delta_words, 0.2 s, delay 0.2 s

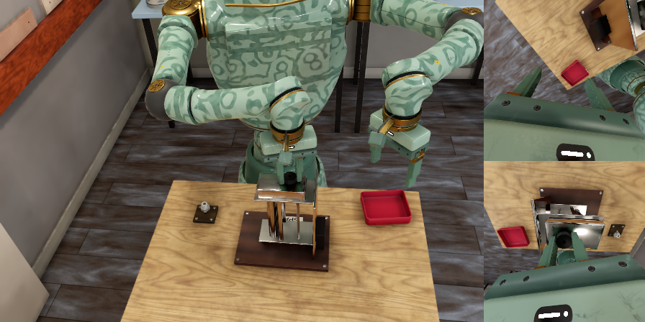R 37 725 738, 1 100 1, -99 1 -11, 28. L 248 686 703, 0 100 -1, -55 1 83, 84. Camera 955, -6 67 74, 100 10 0

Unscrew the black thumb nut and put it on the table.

R left 1 up 1 ccw 51 close 8 L left 1
